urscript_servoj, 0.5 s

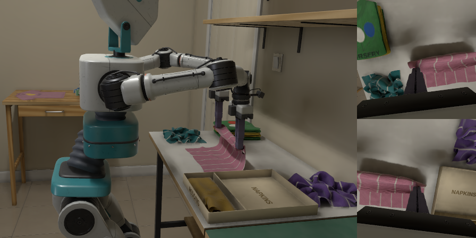R joints 104 17 -106 79 -77 80 -120, 528 -72 99, 5 -1 -100, -1 -100 1, 2. L joints 103 34 -102 86 100 -85 49, 529 180 117, 4 0 -100, -2 -100 0, 2. Torso joints 307. Base. Camera -30 -1318 513, 23 94 -23, 97 -23 5
servoj([1.8083, 0.3025, -1.8449, 1.3793, -1.3515, 1.4010, -2.0996]) # right
rq_move(252) # right
servoj([1.8040, 0.5933, -1.7784, 1.4932, 1.7409, -1.4835, 0.8604]) # left
rq_move(251) # left
set_torso([0.307])
set_base([0.000, 0.000, 0.0000])

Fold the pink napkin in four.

servoj([1.7241, 0.2327, -1.8625, 1.1913, -1.3816, 1.3649, -2.2069]) # right
rq_move(255) # right
servoj([1.7350, 0.5083, -1.8092, 1.3106, 1.7196, -1.4223, 0.7643]) # left
rq_move(255) # left
set_base([0.000, 0.000, -0.0003])
